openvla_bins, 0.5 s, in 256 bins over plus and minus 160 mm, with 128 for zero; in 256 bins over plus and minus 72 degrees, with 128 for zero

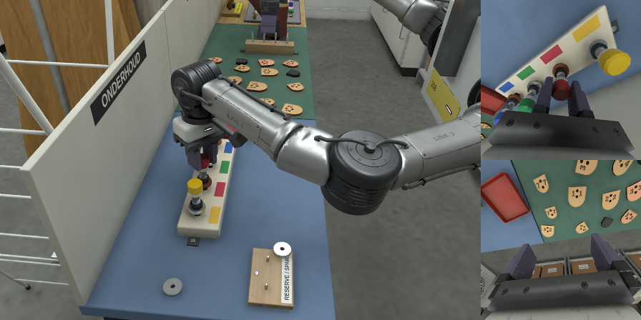R 82 -394 1116, -1 79 61, 10 -60 79, 94. L -80 -3 817, -1 80 60, -78 37 -51, 28. Camera 608, 1 -79 -61

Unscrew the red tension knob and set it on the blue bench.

128 128 128 128 128 128 255 128 128 128 128 131 131 104
